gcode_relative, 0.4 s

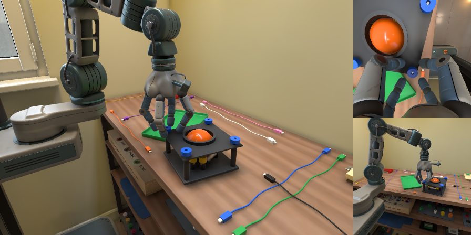R 364 -319 95, 0 0 -100, -69 73 0, 50, tips 0 -34 157, 34 0 157, 0 34 157, -34 0 157. Base. Camera 95 -787 345, 50 78 -38, 83 -55 -3

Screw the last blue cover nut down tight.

G91 G1 X0.1 Y-0.1 Z2.5 A0.0 B0.0 C0.0 S60.2
M100 (middle) 0.0 -2.0 0.9
M100 (ring) 1.2 0.0 1.0
